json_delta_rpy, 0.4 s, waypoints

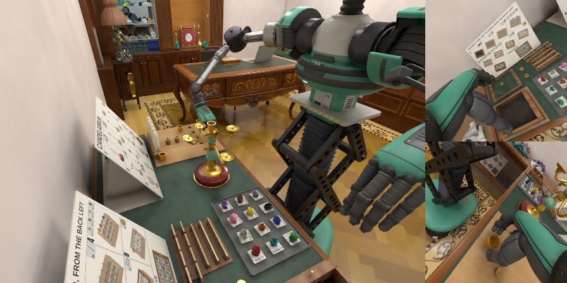R 366 -311 44, -2 -1 -100, -19 98 0, 42, tips 15 18 125, 24 75 125, 6 76 125, -10 41 66, -22 39 60. L 395 430 315, 0 1 -100, -100 0 0, 96, tips 15 12 123, 21 -106 124, 4 -106 125, -13 -107 122, -28 -104 102. Base. Camera 734 544 579, -34 -77 -53, -91 41 0

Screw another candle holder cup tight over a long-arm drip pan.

{"right": {"position": {"x": 0.0, "y": 0.0, "z": -8.0}, "rotation": {"roll": -0.1, "pitch": -0.2, "yaw": 0.0}, "grip": 0.43, "thumb": {"thumb_x": 0.1, "thumb_y": 1.5, "thumb_z": 0.0}, "index": {"index_x": 0.0, "index_y": -1.5, "index_z": 0.0}, "middle": {"middle_x": 0.0, "middle_y": -1.6, "middle_z": 0.0}, "ring": {"ring_x": 0.0, "ring_y": 0.1, "ring_z": -0.5}, "little": {"little_x": 0.2, "little_y": 0.0, "little_z": 0.1}}, "left": {"position": {"x": -0.5, "y": 0.3, "z": 1.0}, "rotation": {"roll": -0.5, "pitch": -0.1, "yaw": 0.1}}, "base": {"forward": 0.4, "left": 0.1, "turn_left": 0.0}}
